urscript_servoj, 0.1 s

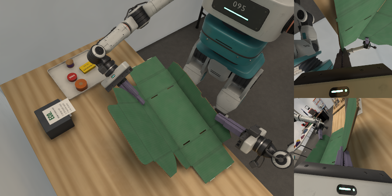R joints 46 28 -31 63 102 -86 -33, 547 -105 125, -5 88 -48, 70 -31 -65, 3. L joints 81 63 -124 89 1 65 31, 379 170 114, -11 -97 -23, 93 -18 32, 3. Torso joints 364. Base. Camera 925 218 947, -42 -33 -85, -66 75 4
servoj([0.8052, 0.4866, -0.5451, 1.0974, 1.7731, -1.5030, -0.5701]) # right
rq_move(249) # right
servoj([1.4217, 1.0965, -2.1678, 1.5488, 0.0124, 1.1323, 0.5349]) # left
rq_move(250) # left
set_torso([0.364])
set_base([0.000, 0.000, 0.0000])

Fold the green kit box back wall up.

servoj([0.7637, 0.4934, -0.5358, 1.1643, 1.7395, -1.4463, -0.7373]) # right
rq_move(254) # right
servoj([1.4557, 0.9891, -2.1641, 1.4529, -0.0305, 1.1689, 0.8163]) # left
rq_move(255) # left
set_base([0.000, 0.000, -0.0001])
